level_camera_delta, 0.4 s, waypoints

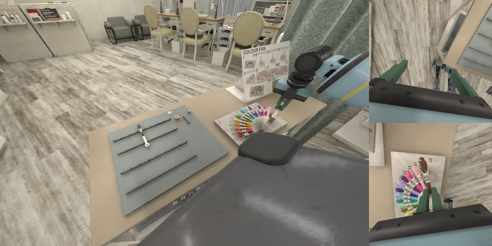R 431 357 432, 10 99 8, 73 -2 -68, 9. L -403 185 -25, 0 100 0, 79 0 61, 110. Base. Head -37 47. Camera 485, 0 73 68, 100 0 0

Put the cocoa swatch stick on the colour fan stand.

R489513503500500500491 L500500500 B500500500
